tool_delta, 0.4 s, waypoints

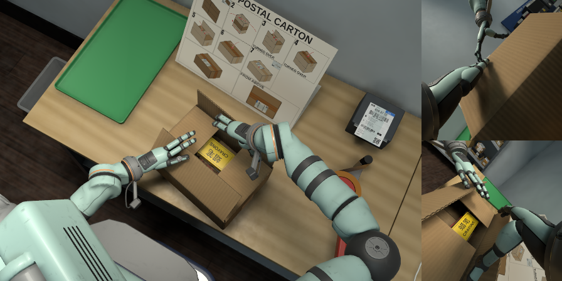R 78 1048 390, 4 100 4, -73 0 68, 81, tips 12 -31 89, 18 110 90, 3 110 92. L -76 1122 377, 52 78 34, -66 62 -43, 24, tips 47 -87 63, 22 -121 81, 4 -127 87. Base. Camera 1245, 1 94 35, 100 -1 0

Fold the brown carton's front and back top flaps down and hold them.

R441488494501488502500t500501500m500500500 L500504504499500501497t500500500i501506506m501501501 B500500500
